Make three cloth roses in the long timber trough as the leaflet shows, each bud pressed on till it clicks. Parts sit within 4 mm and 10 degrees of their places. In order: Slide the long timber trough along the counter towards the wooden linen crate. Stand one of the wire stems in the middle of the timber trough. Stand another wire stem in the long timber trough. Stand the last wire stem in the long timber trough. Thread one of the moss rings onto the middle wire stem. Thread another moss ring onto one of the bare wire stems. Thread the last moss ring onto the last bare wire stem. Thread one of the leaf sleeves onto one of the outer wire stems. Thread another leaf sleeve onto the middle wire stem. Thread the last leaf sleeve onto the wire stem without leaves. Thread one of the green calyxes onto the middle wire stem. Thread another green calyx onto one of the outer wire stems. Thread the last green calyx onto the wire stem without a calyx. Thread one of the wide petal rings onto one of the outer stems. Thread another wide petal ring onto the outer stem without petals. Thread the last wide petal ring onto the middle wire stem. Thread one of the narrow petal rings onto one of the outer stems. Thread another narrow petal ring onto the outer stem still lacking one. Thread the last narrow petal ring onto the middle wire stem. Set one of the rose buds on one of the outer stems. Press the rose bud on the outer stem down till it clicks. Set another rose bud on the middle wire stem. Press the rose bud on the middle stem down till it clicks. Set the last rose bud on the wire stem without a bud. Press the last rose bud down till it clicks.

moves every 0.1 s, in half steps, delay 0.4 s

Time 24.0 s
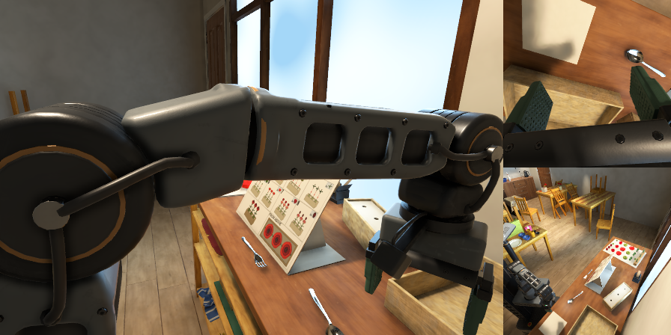C517 R554566325500600500422500563094e473517296

hold
R500496500
R500488500e500488500
R500478500e500476500
R500466500e500464500
R500456500e500460500
R500446500e500456500
R500448500e500456500
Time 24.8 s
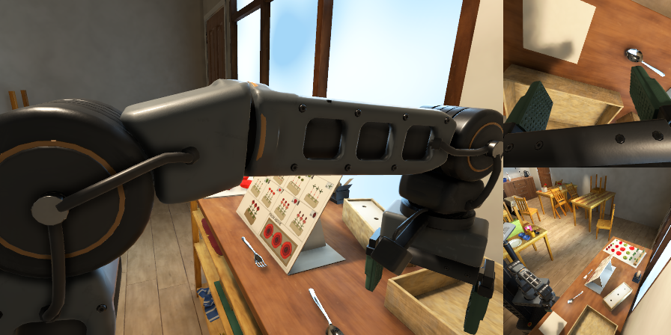C517 R554564325500600500422500563094e473514296

R500454500e500456500
R500460500e500458500
R500458500e500458500
R500460500e500458500
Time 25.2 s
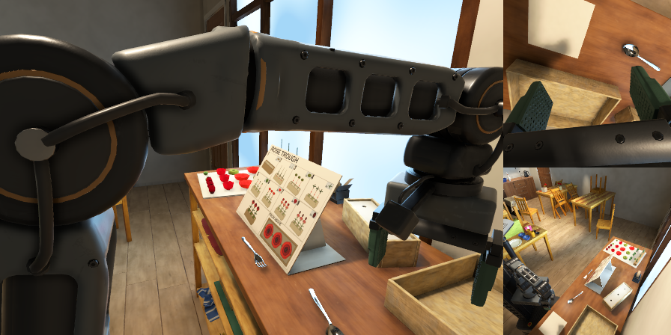C517 R554553325500600500422500563094e473506296

R500458500e500458500
R500460500e500458500
R500458500e500458500
R500456500e500458500
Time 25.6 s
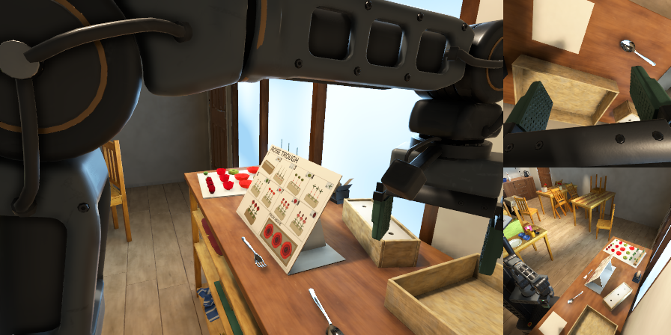C517 R554545325500600500422500563094e473497296

R500458500e500458500
R500460500e500458500
R500460500e500458500
R500456500e500458500
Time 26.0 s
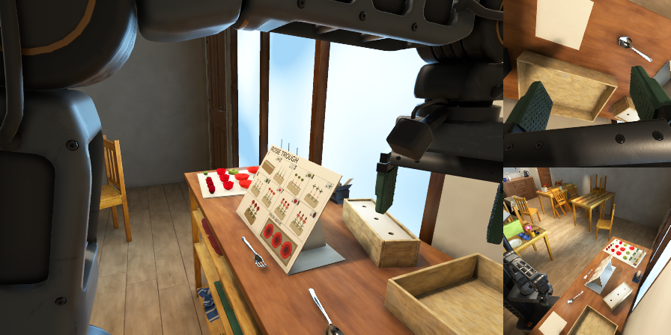C517 R554536325500600500422500563094e473488296

R500458500e500458500
R501460502e500458500
R501462502e500458500
R500466500e500458500
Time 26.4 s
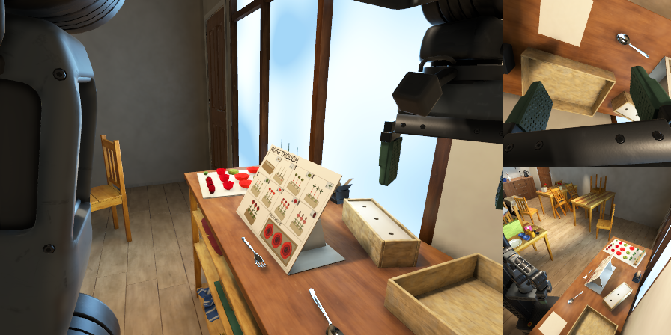C517 R554527325500600500422500563094e473479296

R499476498e500464500
R500488500
hold
hold
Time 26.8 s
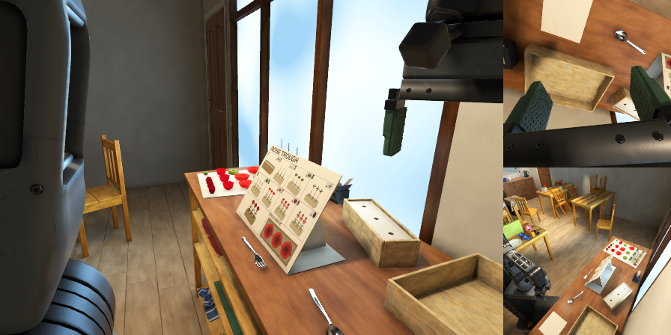C517 R554519325500600500422500563094e473471296

hold
hold
B498500500
B488500500
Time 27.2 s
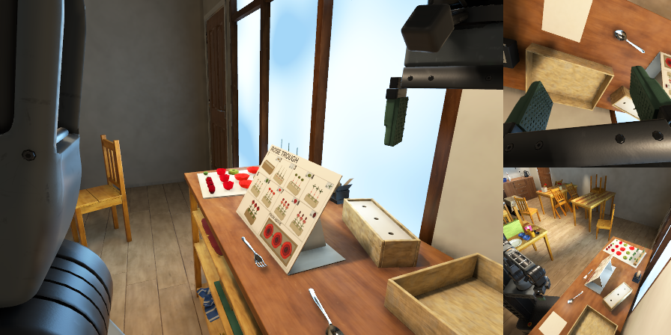C517 R554518325500600500422500563094e473468296

B473500500
B457500500
B447500500
B443500500
B444500500
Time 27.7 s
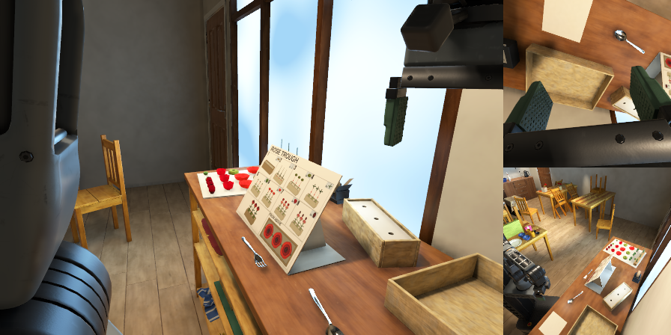C517 R552518324500600499422500563094e470468292

B450500500
B462500500
B477500500
B492500502
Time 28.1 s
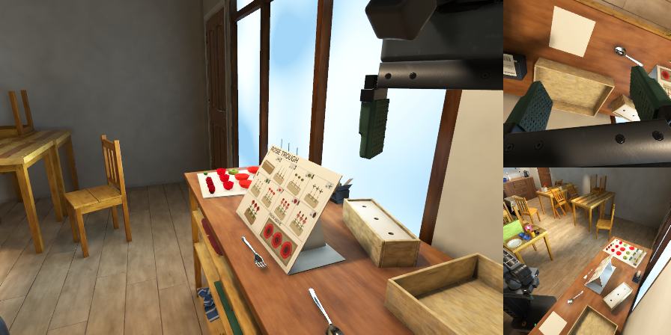C517 R538518306500600500422500563094e456468274

B503500507
B509500517
B512500528
B516501538
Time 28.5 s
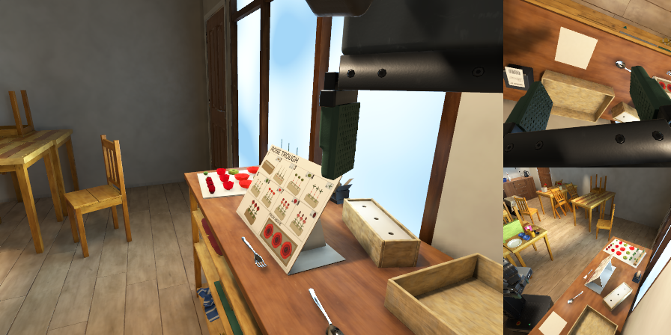C517 R529517295500600500422500563094e449468266

B520501546
R499500503 B523501553
R499500503 B526501561
B529502568
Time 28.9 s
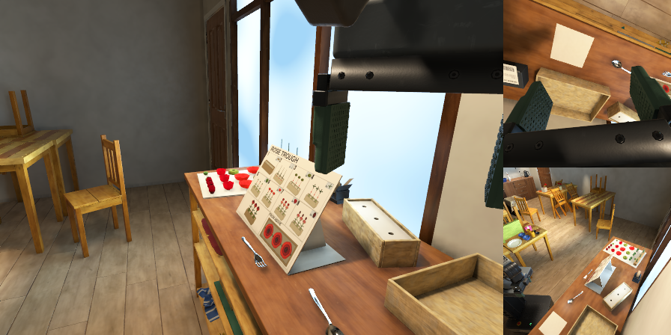C517 R529518304500600500419500559094e451468271

B532502574
B534502577
B536503581
B537503585
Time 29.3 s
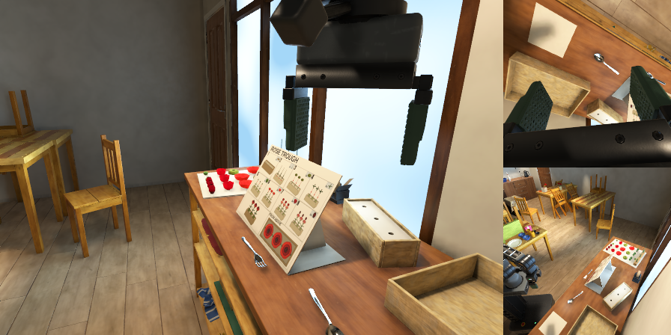C517 R524517328500600500411500545094e453468284

R498500502 B537503585
B536503583
B536503583
B535503581
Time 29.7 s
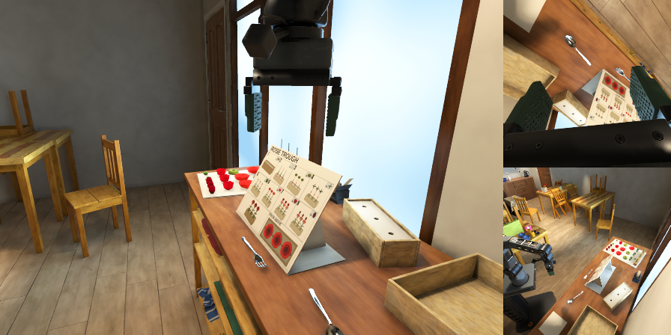C517 R512518360500600500403500523094e452468301

B534503578
B532503573
B530502566
B527502560
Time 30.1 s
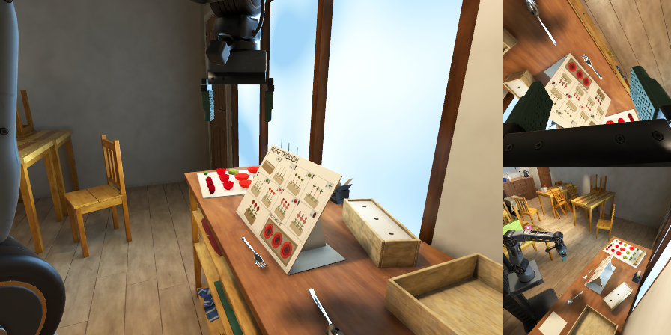C517 R491518390500600500400500499094e447468318

B523502552
R501498496 B520501546
B516501536
R503500499 B512501528
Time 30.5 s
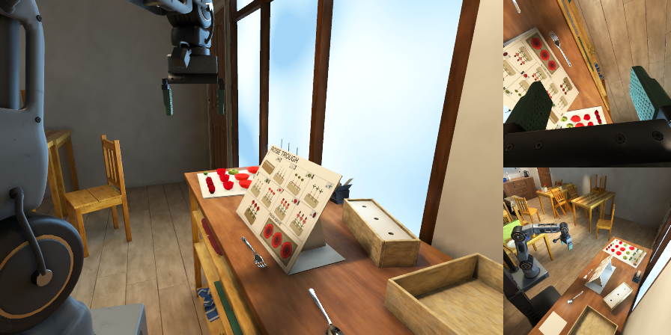C517 R467518412501600500402500478094e440468331

B508501520
B504501510
R502500501 B508501503
B520501500
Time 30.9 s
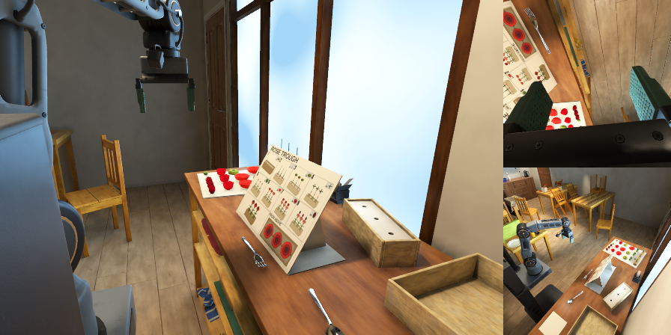C517 R452518422501600500406501466094e435468338

B536501499
B548500496
B555500495
B554500496
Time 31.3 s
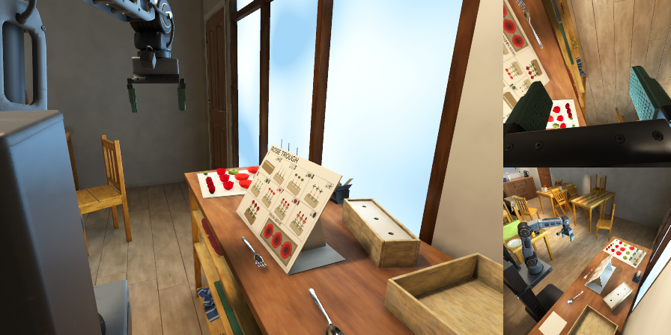C517 R448517424500600500407500463094e433468342

B547500497
B533500497
B517500497
B505500495
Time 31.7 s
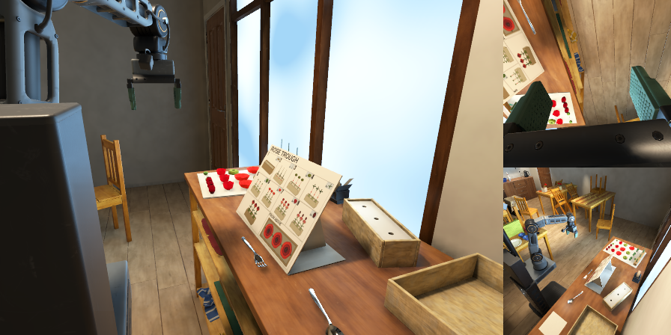C517 R440518444500600500407500463094e425468362

B500500492
B499500487
B499500480
B500500472
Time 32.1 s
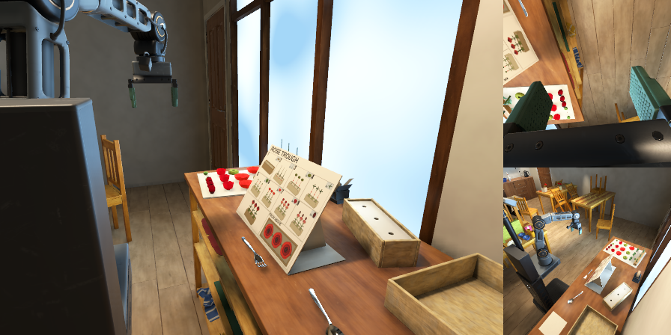C517 R436518455501600500407500464094e422468370

R503500499 B500500464
B500500457
B500500452
B500500446
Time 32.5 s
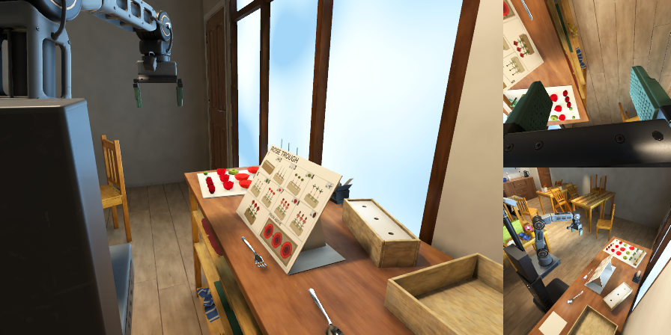C517 R442518454500600500405500468094e424468370

R500500500 B500500440
B500500435
B500500430
B500500426
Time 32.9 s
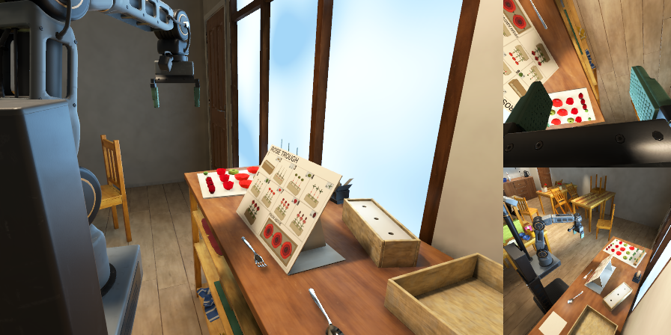C517 R456518451500600500402500481094e427468370

B501500421
R502500500 B501500419
B500500416
B500500414
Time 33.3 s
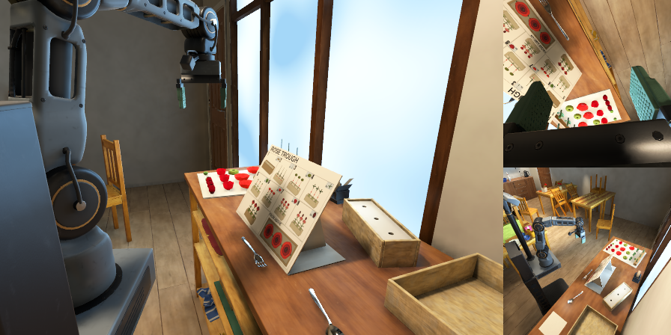C517 R476518443500600500400500500094e433468369

B500500412
R500500500 B501500411
B500500410
B500500410
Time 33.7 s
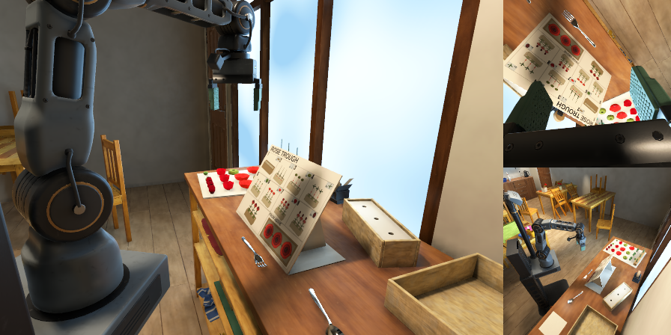C517 R498518428500600500403500523094e439468367

B500500411
B501500414
B501500415
B500500417
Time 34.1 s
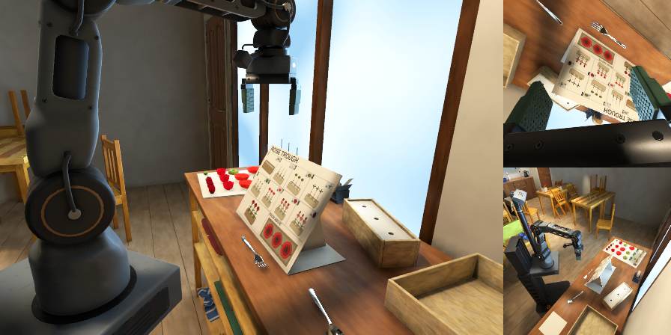C517 R517518406500600500412500547094e444468362

B500500419
B500500424
B501500428
B500500433
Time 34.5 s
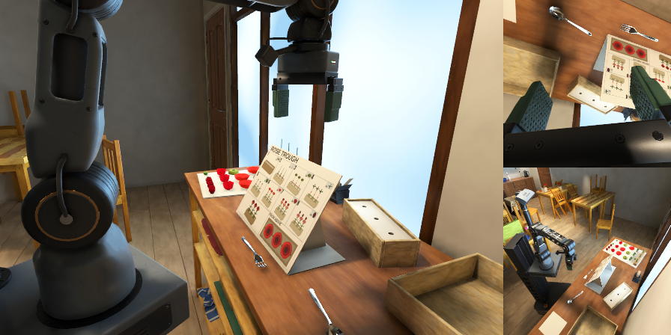C517 R530518382500600500426500568094e448468357

B500500438
B500500443
R499500502 B501500449
R500500503 B500500455
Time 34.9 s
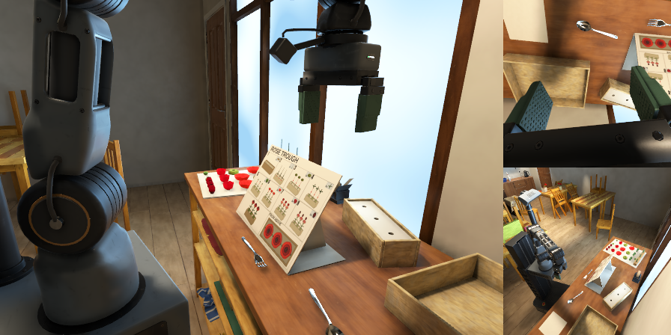C517 R536518358500600500443500582094e451468352

B500500462
B500500468
B500500475
B500500482
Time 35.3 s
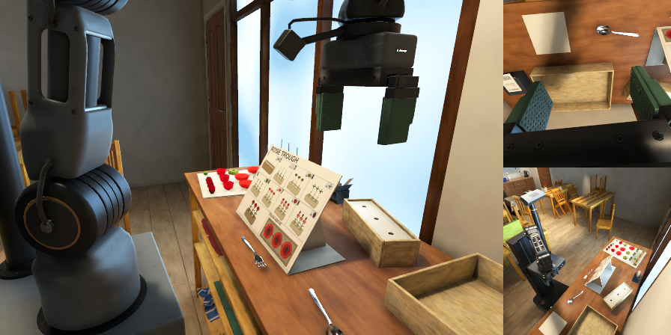C517 R537518340500600500457500590094e452468348

R499500502 B500500489
B502500496
B511500499
B527500501
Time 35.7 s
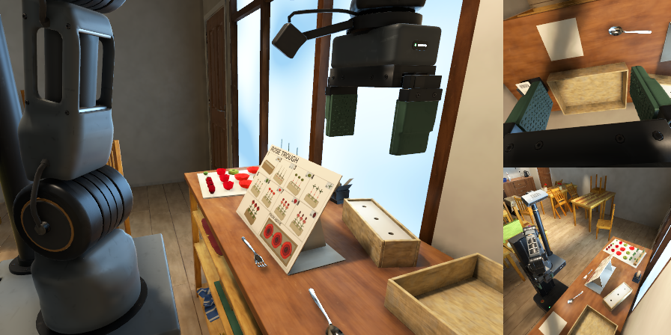C517 R536518331500600500465500594094e452468346

B542500501
B549500500
B548500499
R498498499 B539500499
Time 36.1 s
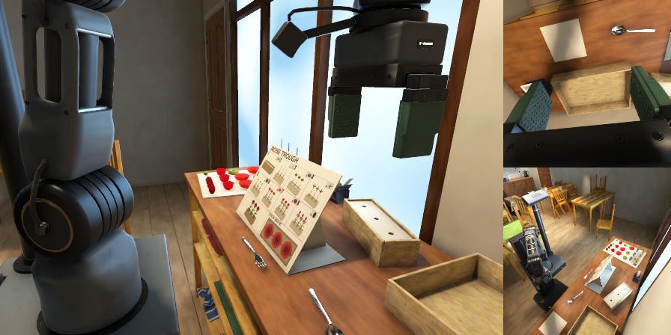C517 R538517330500600500466500594094e457468347

B524500500
hold
hold
hold
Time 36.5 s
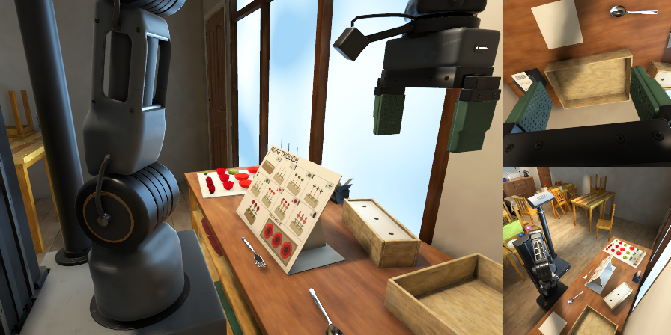C517 R557518337500600500466500594094e474468354

hold
hold
hold
R509514518500482500460 B500500500
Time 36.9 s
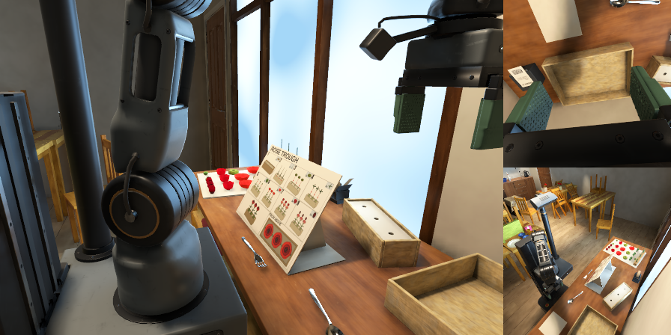C517 R560517338500600500466500594094e477468355

R521532542500462500460
R534552566500440500460
R540564581500426500500
R544572590500418500500
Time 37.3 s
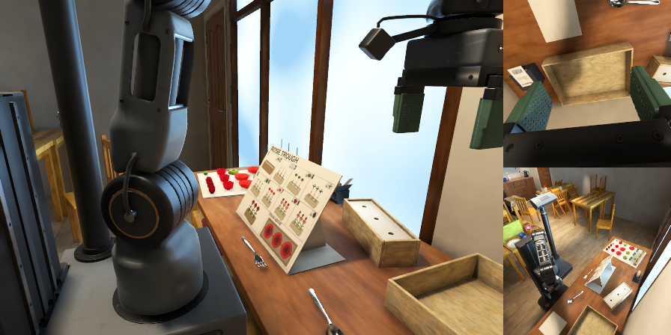C517 R561518339500600500465501594094e477468355

R547572593501416498460
R547572593503414499460
R546572591503414499467
R548572591501416498500
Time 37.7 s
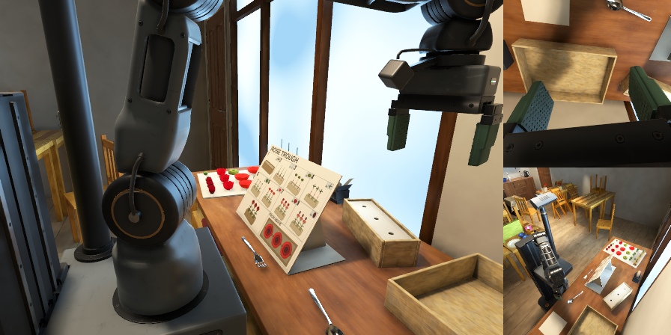C517 R568529353500600499427500568082e485470357

R547572593501416498500
R547572593500414500500
R548572591500414500500
R548572591503414499500
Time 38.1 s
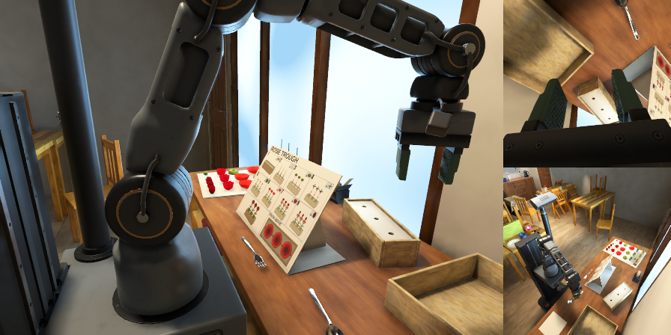C517 R578544372500600500401500514046e497475362

R548570591503416499500
R547572593501416498500
R550572592501416498500
R548574591503416499500
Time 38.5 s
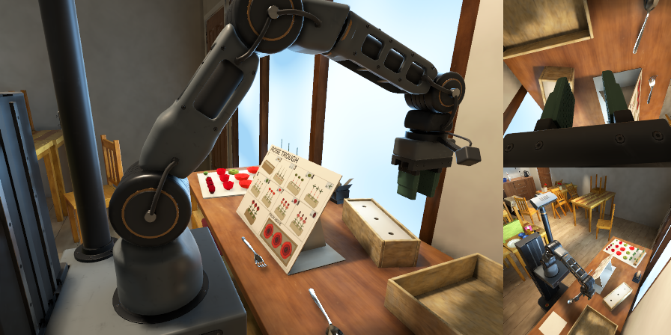C517 R587560392500600499411499454036e511484371

R547576589503418499500
R540576576501428498500
R532570561501444498500
R523560539501464498500
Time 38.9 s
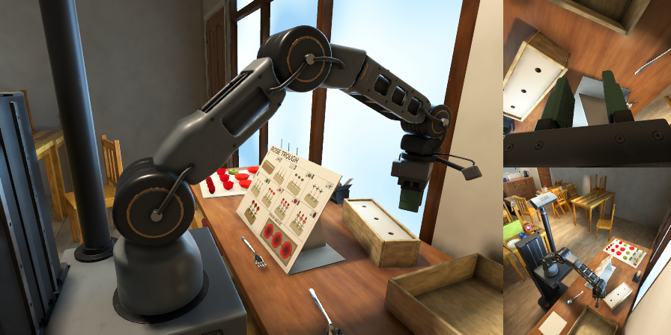C517 R595573409500600499447499415036e520496379

R514550521501480498500
R507530508501492498500
hold
hold
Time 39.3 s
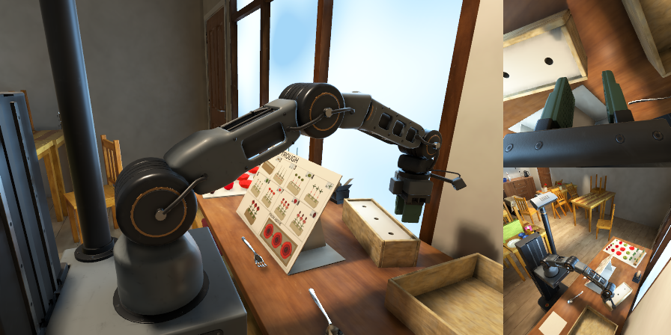C517 R604590426499600499499499400036e531520390

hold
hold
hold
R498516499
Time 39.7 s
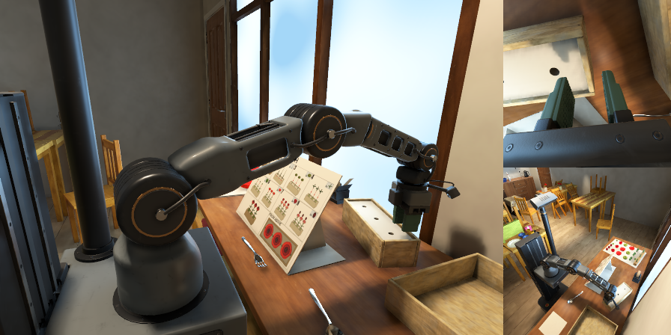C517 R605595428500600500505500400036e531524391

R496530500
R496536500
R496532500
R497528501
R499524502
R500522500
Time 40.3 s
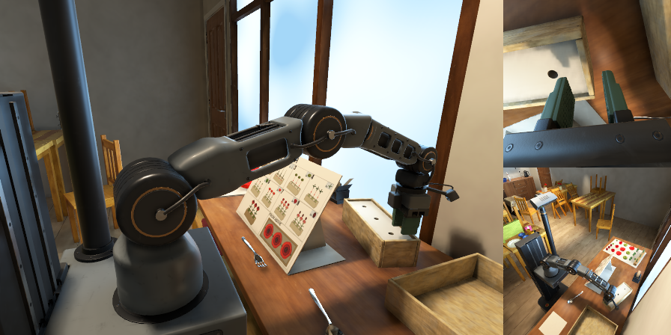C517 R604599428500600500505500400036e532525391

R500522500
R500512500
R500504500
hold
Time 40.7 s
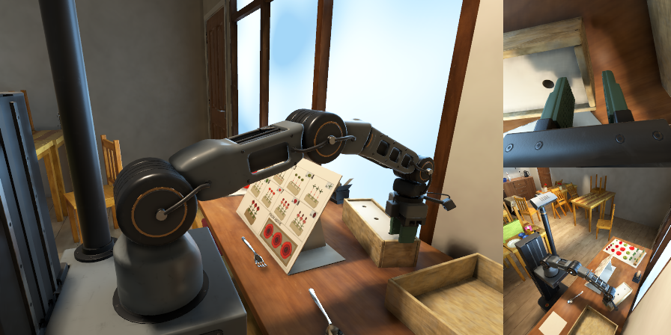C517 R604604428500600500505500400036e532527391

R500500500500502500464
hold
hold
hold
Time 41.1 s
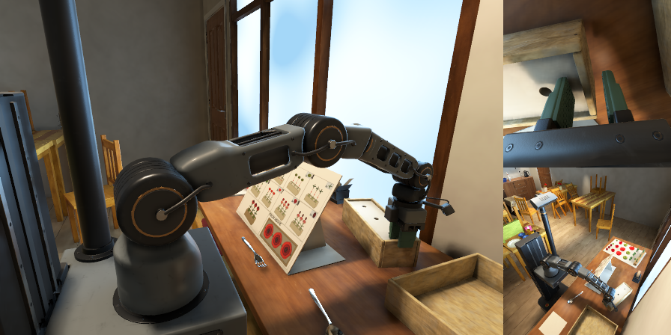C517 R604607428500600500505500400036e532528391

hold
hold
hold
hold
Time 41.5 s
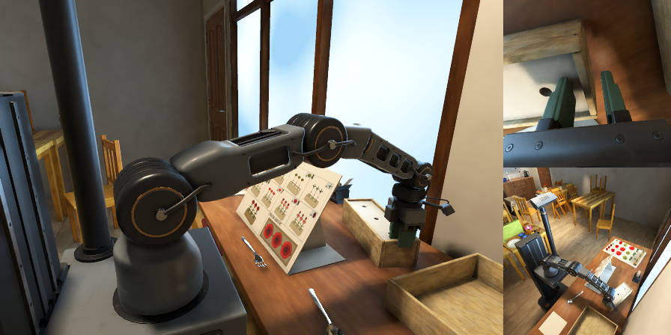C517 R604607428500600500504500400024e532529392

hold
hold
R497500487502506501500
R496500478502512501500
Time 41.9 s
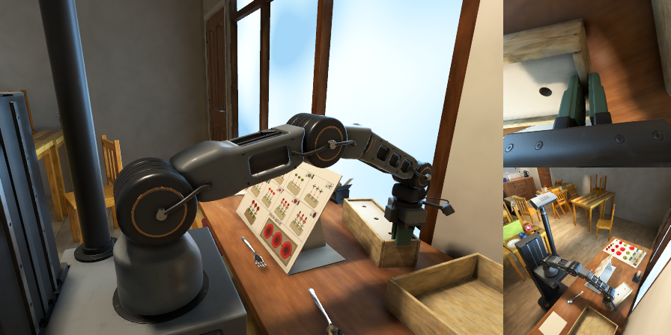C517 R604607428500600500505500400009e532529392

R494500468500516500500
R495500462499520502500
R497500458499520502500
R496500455499520502500
R493500456498522499500
R490500459497522501500
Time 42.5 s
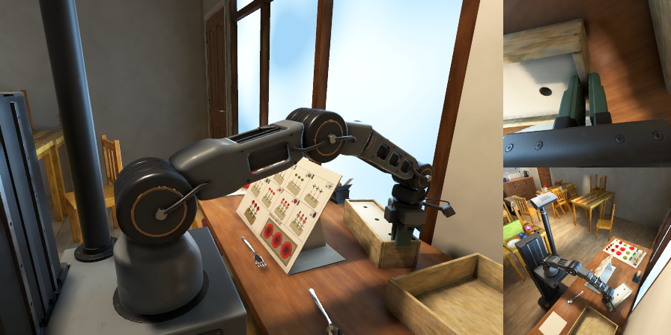C517 R603607425500600501500501400009e532524390

R483500462497522501500
R479498467497522501500
R476498472500522500500
R471498477500520500500
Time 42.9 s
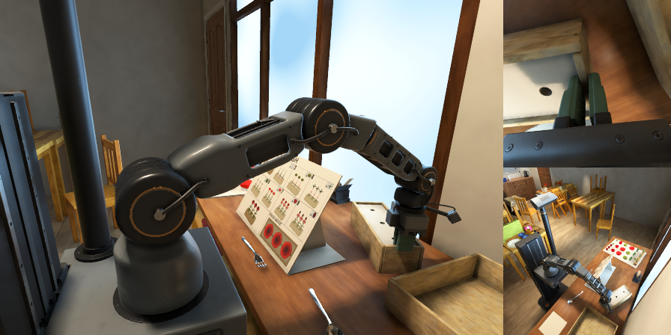C517 R602607420500600501492501400009e532520387

R471498478500518500500
R468498479499518502500
R471498483499518502500
R473498486500516500500
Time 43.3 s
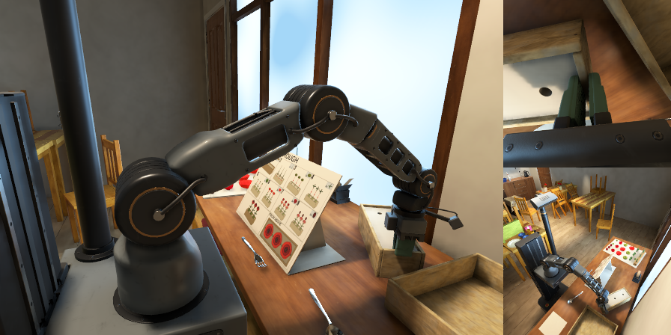C517 R598607414500600500480500402009e529512385

R480498490500512500500
hold
hold
hold
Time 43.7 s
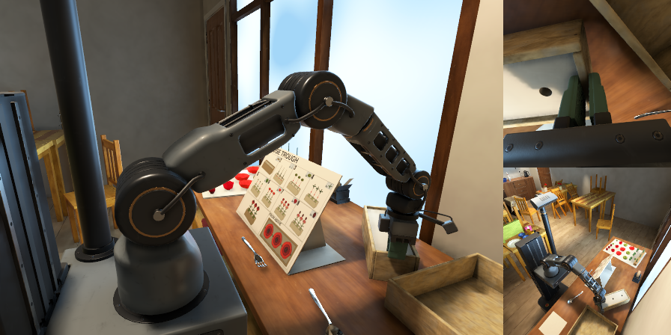C517 R592607412500600500471500404009e527507384

R488498494499508502500
R474498489499514502500
R466498487501518503500
R464498486499518502500
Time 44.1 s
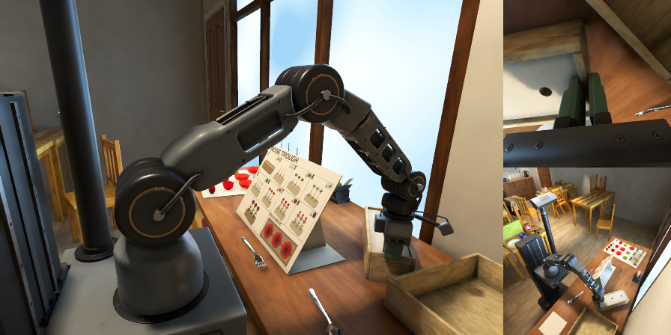C517 R590607411501600500468500405009e527507384

R464500486500518500500
R463498486500520500500
R463498486499520502500
R464500486499520502500
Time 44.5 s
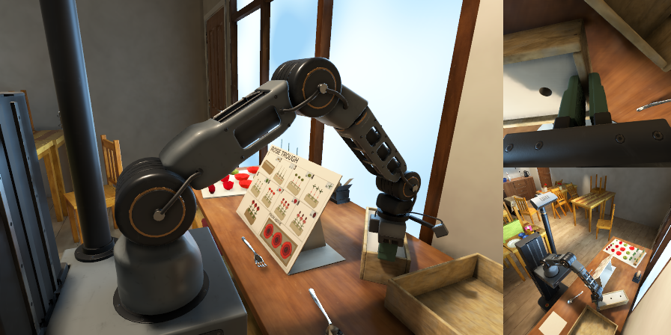C517 R585607410500600500461500408009e524503383

R463498484499520502500
R463498481499520502500
R465500480499520502500
R465498480500520500500
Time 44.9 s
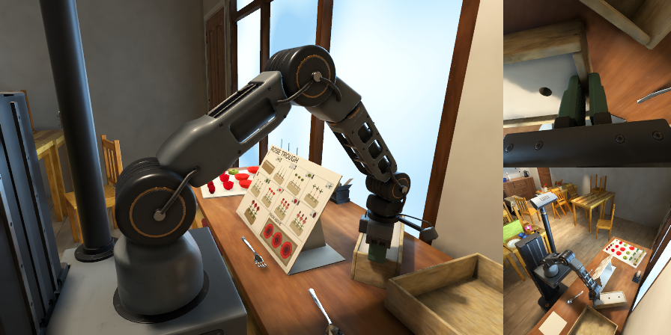C517 R579607408501600500451501413009e521498382

R463498477499518502500
R466498478499516502500
R467498477499516502500
R466498474499516502500
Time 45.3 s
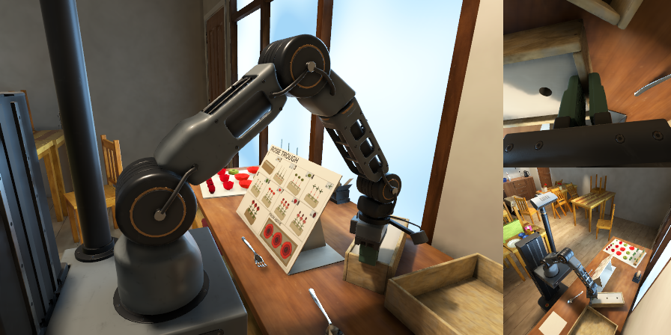C517 R573607406500600500443500418009e519496382

R466498474499514502500
R468498475499514502527
R480498483
hold
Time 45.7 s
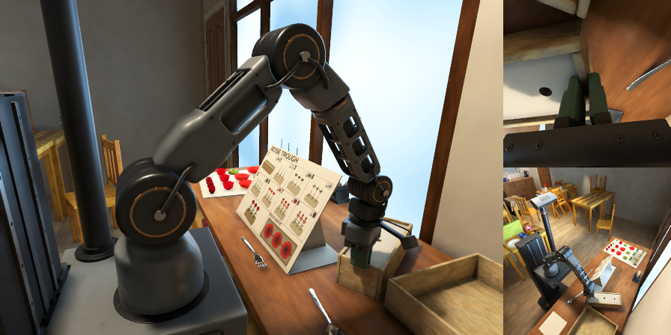C517 R567607402501600500436501423009e516491380

R497500496
hold
R500500500
hold
